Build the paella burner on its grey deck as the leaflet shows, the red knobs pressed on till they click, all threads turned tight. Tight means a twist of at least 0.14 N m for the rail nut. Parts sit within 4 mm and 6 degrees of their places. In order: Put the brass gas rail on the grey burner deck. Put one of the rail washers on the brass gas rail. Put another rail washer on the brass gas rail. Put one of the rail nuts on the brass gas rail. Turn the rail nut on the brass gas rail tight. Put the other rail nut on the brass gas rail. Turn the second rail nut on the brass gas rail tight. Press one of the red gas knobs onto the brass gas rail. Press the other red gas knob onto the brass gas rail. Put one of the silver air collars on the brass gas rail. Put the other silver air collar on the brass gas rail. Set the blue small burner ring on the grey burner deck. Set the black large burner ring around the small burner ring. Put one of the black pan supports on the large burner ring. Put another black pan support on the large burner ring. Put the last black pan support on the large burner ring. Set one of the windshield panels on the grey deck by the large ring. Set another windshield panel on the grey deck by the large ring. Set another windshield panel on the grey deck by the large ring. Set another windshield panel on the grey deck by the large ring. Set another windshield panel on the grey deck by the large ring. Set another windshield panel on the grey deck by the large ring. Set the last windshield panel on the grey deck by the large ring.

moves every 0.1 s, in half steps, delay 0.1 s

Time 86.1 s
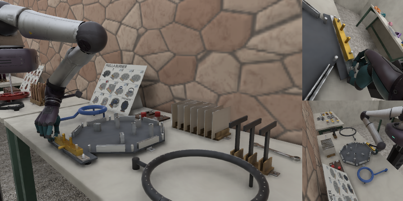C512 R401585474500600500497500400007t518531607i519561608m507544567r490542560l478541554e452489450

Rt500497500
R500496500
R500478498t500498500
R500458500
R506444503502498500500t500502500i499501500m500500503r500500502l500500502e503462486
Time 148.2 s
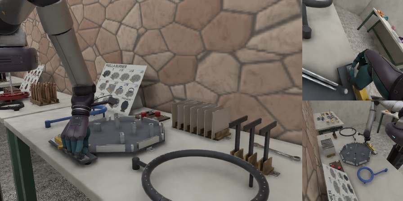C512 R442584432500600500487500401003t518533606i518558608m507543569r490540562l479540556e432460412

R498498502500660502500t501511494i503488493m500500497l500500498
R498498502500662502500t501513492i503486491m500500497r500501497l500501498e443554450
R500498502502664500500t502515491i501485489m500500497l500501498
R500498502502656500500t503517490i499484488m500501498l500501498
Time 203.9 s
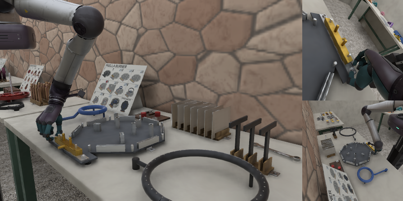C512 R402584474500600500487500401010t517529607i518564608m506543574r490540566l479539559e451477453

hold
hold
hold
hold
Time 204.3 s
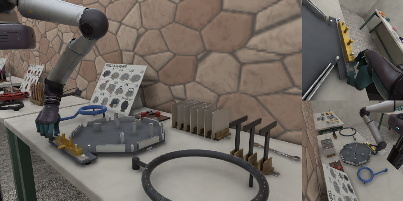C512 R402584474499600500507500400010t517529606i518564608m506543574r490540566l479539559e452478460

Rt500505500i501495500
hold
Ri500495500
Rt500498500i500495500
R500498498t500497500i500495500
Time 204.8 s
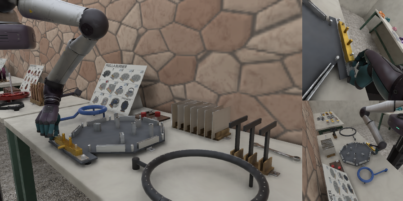C512 R402584474499600500507500400004t517533606i518560608m506544574r490540566l479539559e452478460

Rt501501499i501497498
Rt501510496i502492494m500500498r500500498l500500499
Rt502516492i503486490m500500497r500500497l500500497
R500498500500526500500t502515492m500500497r500500497l501500497
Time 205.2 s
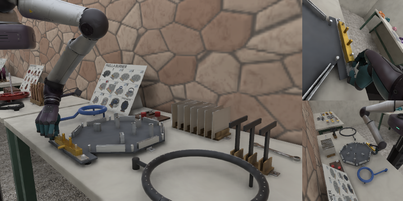C512 R402584474499600500507500400003t517532606i519557608m506544573r490540565l479539559e452478460

R500498500500572500500t502515492i503484490m500500497r500500497e481498415
R500496500500618500500t501516492i503484489m500500497r500500497l501501498
R498496500500646500500t501517491i503482488m500500497r500500497l500500498e445496333
R498496500500658500500m500500497r500500497l500500498
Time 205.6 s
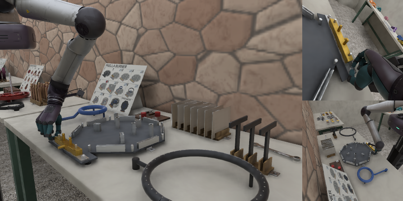C512 R402584474500600500478500402001t518534605i519557608m506544569r490540561l479540555e450477450

R500496500500662500500m500500497r500501497l500500498e403500323
R500496500500664500500
R500496500500664502500m500500497r499501498l500501498e362504335
R500496500500638502500
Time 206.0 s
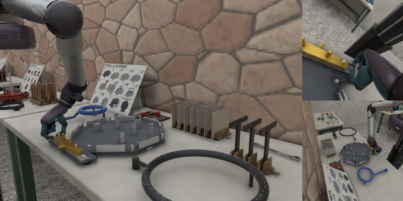C512 R402584475501600500412501452001t517534606i519556608m506544566r490541558l479540553e437477424

R500496500500590502500
R500496500500546500500m500501499r500501499l500501499
hold
hold
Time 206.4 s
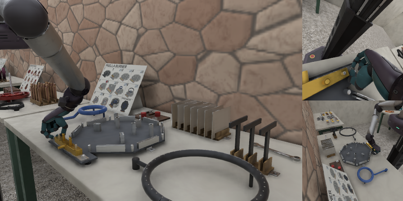C512 R403584475500600500400500509001t517534606i519556609m506544563r490541557l478541551e422477408

hold
R498496498t503517490r500501500
R498496498500498502500t501509495i501490494
R498498498500494502500t499500500i500499500r500499500
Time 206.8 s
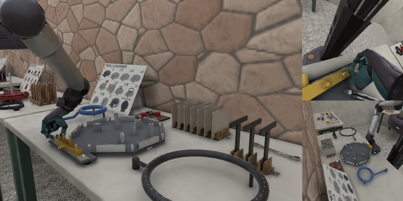C512 R403584475501600500401501512001t517534606i519556609m506545563r490542556l478542551e421477407

R498498498500468502500t500498500i500502500r500499500
R496498498500424500500t500495501i500504499e571502567
R496498498500382500500t501493501i500508499m500499503r500499502l500499501
R496498500500356500500t501494501m500499506r500499504l501497503e617500639
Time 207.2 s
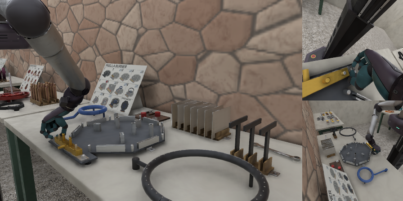C512 R403584474500600500400500497005t516532606i518559609m506545563r490541556l478542551e425477411

R500498500500346500500t501499500i500503500m500500506l501498505
R500498498500342500500t500503499i499500500m500500506r500500506e596502669
R500496498500342500500t500503499m500500505l500500502
R500496498500342500500m500500504r500500504l500500502e562504677
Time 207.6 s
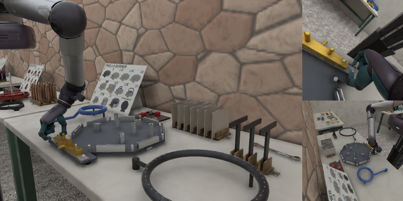C512 R402584474500600501432500426011t517528607i518565608m506544570r490540561l479539555e443477433

R500496500500368498500
R500496500500414498500r500500502l500500502
Rm500500501
Rl500500502
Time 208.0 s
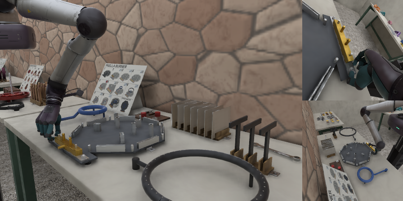C512 R402584474500600501500501400010t517530606i517565608m506544574r490540565l478539558e451478457

hold
Rl501500501
Ri500499499
Rt501505500i501494499
Ri501495500
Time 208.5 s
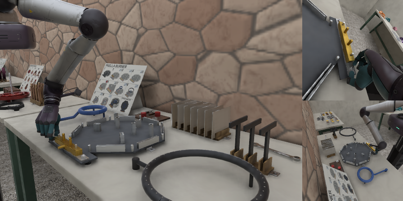C512 R403584474500600500507500400009t517530606i517565608m506544574r490540566l479539560e452478460

Rt500504500i500495500
Rt500498500i501495500
Ri501497500
Rt500505497i501494497m500500499r500500499l500500499
Rt501513494i502489493m500500497r500500497l500500497
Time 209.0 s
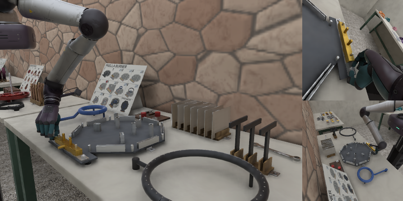C512 R402584474500600500507500400005t518531607i519558608m506544574r490540566l479539560e452478460

Rt502517491i503486490
R498498500500526500500t502514493i503488492m500500497r500500497l501500497
R498498500500572500500t502515492i503486491m500500497r500500497e483496415
R498498500500618500500m500500497r500500497l501501498
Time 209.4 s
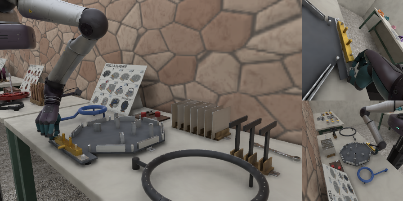C512 R402584474500600500500500400003t518533606i519558608m507544570r490540562l479539556e452478459

R498498500500644500500t502517491i503484490m500500497r500500497l500500498e445498335
R498498502500656502500t502518490i504482489m500500497r500500497l500500498
R498498502500660500500i504482488m500500497l500500498e403502323
R500500502500662500500m500500497r499501498l500501498
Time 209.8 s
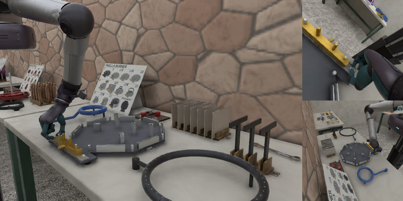C512 R402584474500600500432500427003t518533606i518558608m507544566r491540559l479540553e445477437

R500500502500664500500m500500497
R500500500502638500500e374502368
R500498500502590500500m500501499r500501499l500501499
hold
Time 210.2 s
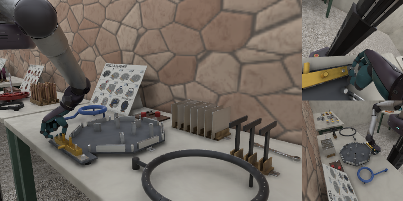C512 R403584475500600500400500500003t518533606i518558609m507544563r490541557l479541552e427477412

hold
R498500498500506500500r500501499
hold
hold
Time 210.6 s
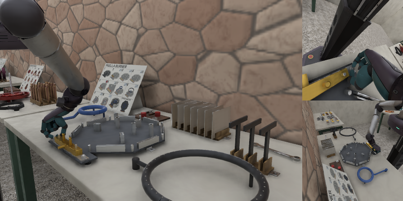C512 R403584475500600500401500512003t517533607i518558609m507545563r490542556l478541551e421477407

R498500498500496500500t501510495i502490494
R498500498500484500500t501500500i500499500
R498500498500444500500t500498500i500502500e553502549
R496500498500400500500t500495500i500504500
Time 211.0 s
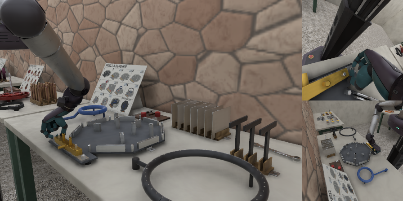C512 R403584475500600501400500508004t517533607i518558609m507545563r490542556l478541551e421477407

R496498498500366500500t500495501i500505500e616500629
R498498500500350500500i499503500
R500496498498344500500t500501500i499503500m500499503r500499502l500499501e608498666
R500496498498342500500i500502499m500500506r500497503l501497503
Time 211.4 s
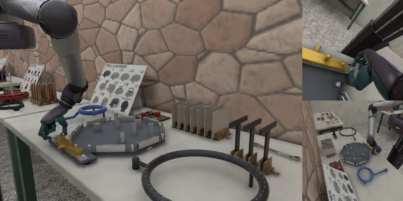C512 R402584474500600501418500443011t517528607i518563609m507545563r490542556l478541551e437477423

R500496498498342498500i500501499m500500506r500499506l500498505e571506678
R500496498500350498500m500500506r500500504
R500496500500390500500m500499504r500500503l501499503
R500496500500436500500m500499503r500500502l501500502
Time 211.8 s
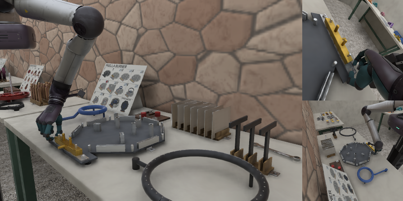C512 R402584474500600500488500401010t517530607i518565608m507544571r490540562l478539556e450477450

Rm500500502r500500502
R498498498r500500502l500500502
Rr500500502
Rr500500502
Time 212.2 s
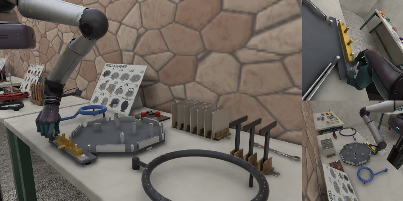C512 R402584474499600500507500400009t517530607i518565608m507544573r490540564l479539558e452478460

Rt500505500i501495500m500500501l500501501
hold
Ri500495500
Rt500498499i500495500
Rt500497499i500495500
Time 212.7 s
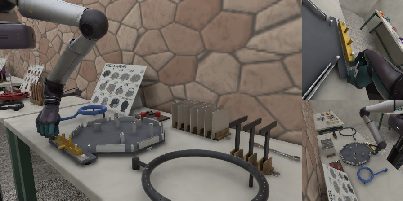C512 R402584474499600500507500400004t517533607i518560608m507544574r490540566l479539560e452478460

Rt500501498i500497498
Rt501509496i502492495m500500497r500500498l500500498
Rt501511495i502491494r500500497l501500497
R500498500500508500500t501507497i501494496m500500497r500500497
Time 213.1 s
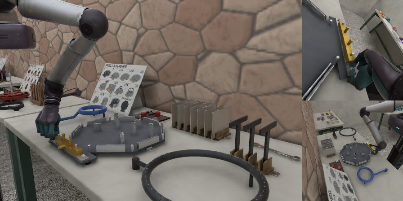C512 R402584474499600500507500400003t517533606i519557607m507544573r490540565l479539558e452478460

R498498500500548500500t501509496i501491495m500500497r500500497l501501497
R498498500500596500500t501510496i502490495m500500497r500500497e472500388
R498498500500634500500t502510495i502489494m500500497r500500497l500500498
R498498500500652500500t502511494i503488493m500500497r500500497l500500498
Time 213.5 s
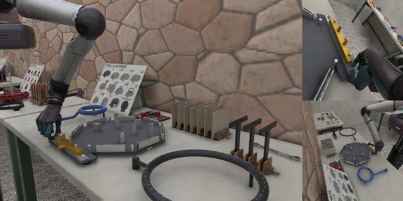C512 R402584474500600500478500402002t517534606i518558608m507544569r490540561l479540555e451477453

R498498502500660500500t502513493i503486492m500500497l500500498e413500324
R502498502500662500500t503515491i501485490m500500497r500501497l500501498
R502498500500664500500t504517490i498484489m500500497l500501498e372504330
R500498502500656500500m500501498
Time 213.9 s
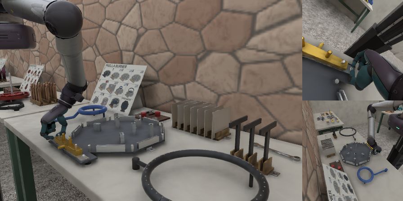C512 R402584474500600500412500453002t516534606i519557608m507544565r491541558l479541552e439477427

R500498500500614500500i503483488r499501499l500501499
R500498500500566500500m500501499
hold
Rr500502499
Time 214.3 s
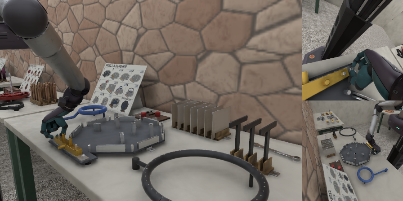C512 R403584475500600500400500510002t516534606i519557608m507545563r490542556l478542551e423477408

hold
hold
R498498498500496500500t503514493i502487492
R498500498500486500500t501505498i501495498
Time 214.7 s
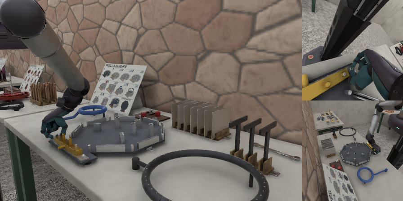C512 R403584475500600500401500512002t516534606i519557608m507545563r490543556l478542551e421477407

R498500498500446500500t500499500i500501500r500499500e549504545
R496500496500400500500t500496501i499503500
R496498498500366500500t500494502i499505500e614502627
R498498498500350500500t501494500i499507499m500499505r500500503l500498504
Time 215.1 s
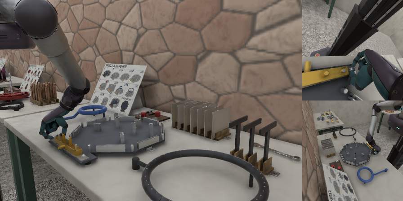C512 R402584474500600500402500480006t516531607i519559609m507545563r490542556l478542551e427477412

R500498498500344500500i499504499m500499506r500499503l500499503e605500664
R500496498498342500500t501501499m500500506r500498507l501498505
R500496498498342500500t500503499m499500506r500500504l500500503e573504679
R500496500500348500500t500503500m499499505r500500504l500500503
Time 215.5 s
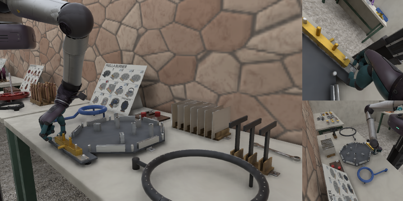C512 R402584474500600501449500414012t517528607i518564608m507544569r490541561l479540556e445477436

R500496500500390500500l500500502
R500496500500436500500m500500502r500500502
Rr500500502l500500501
hold
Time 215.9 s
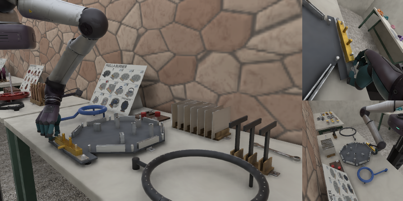C512 R402584474499600500505500400009t517530607i518564608m506543574r490541564l478540558e452477459

Rr500499501l501500501
hold
Rt500505499i500495500l501499501
hold
Rt500504500i500495500
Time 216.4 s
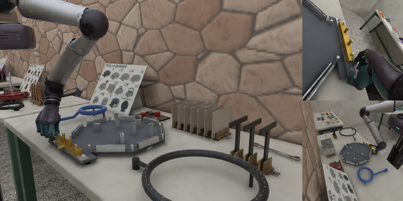C512 R402584474499600500507500400008t517531607i518564608m506543574r490540566l479539559e452478460

Rt501498500i501495500
Ri501495500
Rt500499499i500499499
Rt501508497i501494496m500500499r500500499l500500499
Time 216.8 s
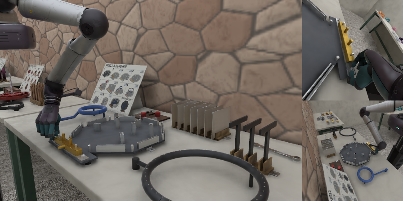C512 R402584474499600500507500400005t518531607i519558609m506543574r490540566l479539560e452478460

Rt501515493i502488492m500500497r500500497l500500497
R498498500500508498500t502518491i503484490
R498498500500548498500t502513493i503488492m500500497r500500497l501500497e488502441
R498498500500596500500t501508496i502491495m500500497r500500497
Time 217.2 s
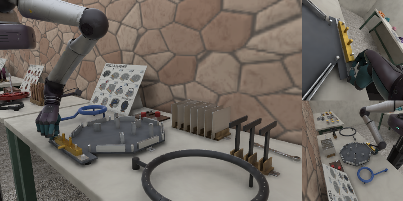C512 R402584474500600500504500400003t518533606i519558608m506544571r490540563l479539557e452478460

R500498500500634500500m500500497r500500497l501501498
R500498500500654500500t501510494i500489493m500500497r500500497l500500498e434496326
R500498502500660500500t501512493i502488492m500500497r500500497l500500498
R500498502500662500500t501514492i502486491m500500497l500500498e391504322
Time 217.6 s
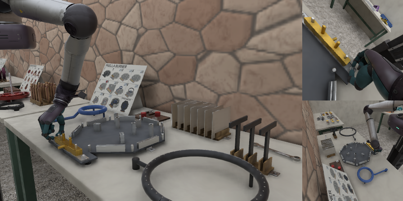C512 R402584474500600500440500420003t518533606i520558608m506544567r491540560l479539554e447477441

R502498500500664500500t501516491i499485490m500500497r499501498l500501498
R500498500502656500500t503517491
R500498502502616500500i501485490m500501498l500501499
R500498502t502516490r500501499l500501499
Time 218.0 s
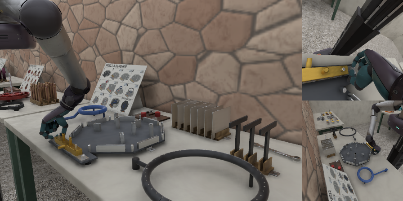C512 R403584474500600500400500493002t518534606i519557608m506544564r490541557l479540552e429477414

hold
Rt502514492i503486491r500502499l500501499
Rt502516490i503485489
hold
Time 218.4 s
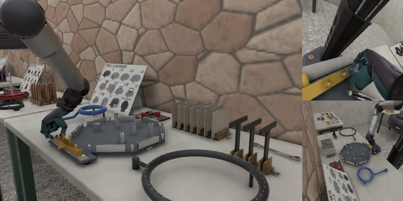C512 R403584474500600500401500512002t518534606i519557608m506545563r490542556l478542551e421477407

Rt502513494i502488493
R498498500500498500500t500504498i500496498
R498498500500486500500t500499500i499501500e509504509
R498500500500446500500t500496501i499503500
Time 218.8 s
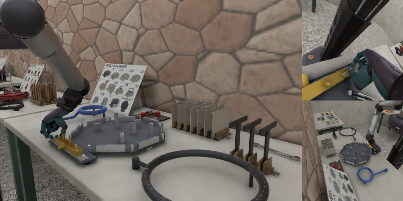C512 R403584474500600500401500511002t518534606i520557608m506545563r490543556l478542551e421477407

R496500498500402500500t500494501i499505500e589502587
R496498498500366500500t500495501
R498496498500350500500t500499499i499504500m500499503r500499502l500499501e616500651
R500496498500344500500t500501499m500500506r500497503l501498505
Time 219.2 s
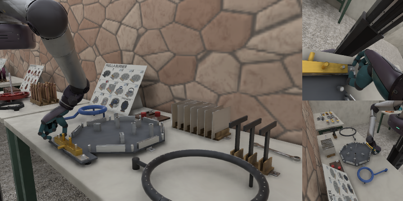C512 R402584474500600501408500461011t518528607i518562608m506545563r490542556l478542551e432478417

R500498498500342500500m500500506r500498506l500499504e588502672
R502498498498342498500t500501500m500500506r500499504l501498504
R500496498498350498500m500499505l501499504e552508672
R500496500500390498500r500500502l501499504
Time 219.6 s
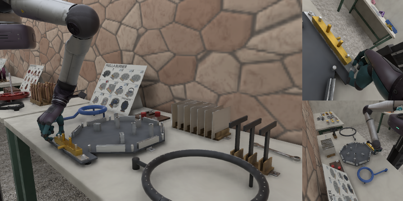C512 R402584474499600501469500405010t518529606i518564608m506544571r490540562l479539556e448477443

Rm500500502r500500502l500500502
R500496500500474500500r500500502l500500502
Rr500500502l500500501
Rr500500502
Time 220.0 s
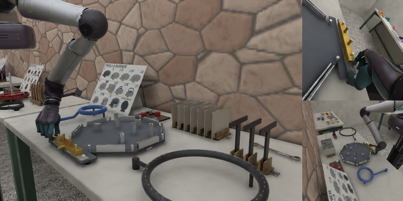C512 R402584474499600500506500400010t518529606i518565608m506543574r490540564l479539559e451478459

R498498498
Rt500505500i501495500
hold
Ri501495500
Rt499498500i500494500
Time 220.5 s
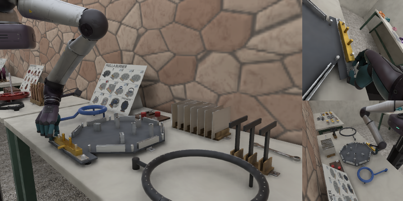C512 R402584474499600500507500400005t518532607i518561608m506543574r490540566l479539560e451478459

hold
Rt500502498i500497498
Rt501510495i502492494m500500498r500501498l500501498
Rt501511495i502491494m500500497r500500497l501500497
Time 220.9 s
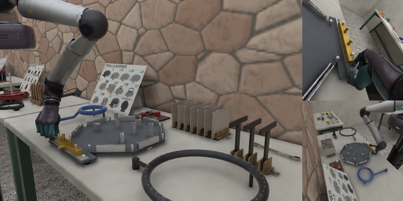C512 R402584474499600500507500400004t517532606i518558608m506544574r490540566l479539560e451478459

R500498500500508500500t501507497i502493496m500500497r500500497l501501497
R500498500500548500500t501506497m500500497r500500497l501501497
R498498500500596500500m500500497r500500497e475496392
R500498500500634500500t501508496i501491494m500500497r500500497l500500498
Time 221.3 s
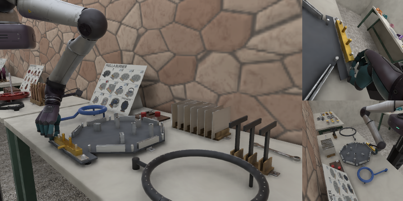C512 R402584474499600500495500400003t518533606i520558608m506544569r490540562l479540556e451478458

R500498500500654500500t501510495i501489493m500500497r500500497l500500498e434498328
R500498500500660500500t501511494i502487492m500500497l500500498
R500498500500662500500t501513493i502486491m500500497r500501498l500501498e391504324
R500498500500664500500t501515492i503485490m500500497l500501498
